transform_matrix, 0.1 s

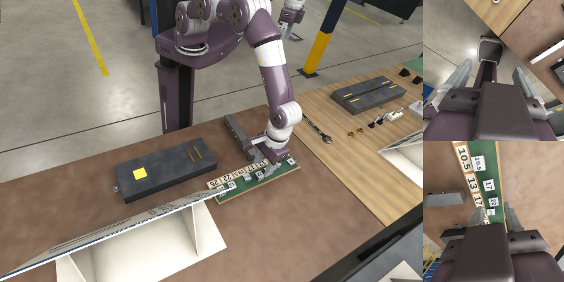R 503 -434 82, 0 0 -100, 86 -52 0, 46. L 350 2 294, 0 0 -100, 0 -100 0, 94. Base. Camera 538 -946 700, -27 61 -74, 86 50 9
right matrix: 0.518 0.855 -0.002 0.503 0.855 -0.518 -0.003 -0.434 -0.003 -0.001 -1.000 0.082; gripper: 0.046
left matrix: 1.000 0.000 -0.002 0.350 0.000 -1.000 0.002 0.002 -0.002 -0.002 -1.000 0.294; gripper: 0.094
base: 0.000 0.000 0.000

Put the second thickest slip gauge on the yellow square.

right matrix: 0.518 0.855 -0.002 0.504 0.855 -0.518 -0.002 -0.434 -0.003 -0.001 -1.000 0.066
left matrix: 1.000 0.000 -0.001 0.351 0.000 -1.000 0.001 0.002 -0.001 -0.001 -1.000 0.294
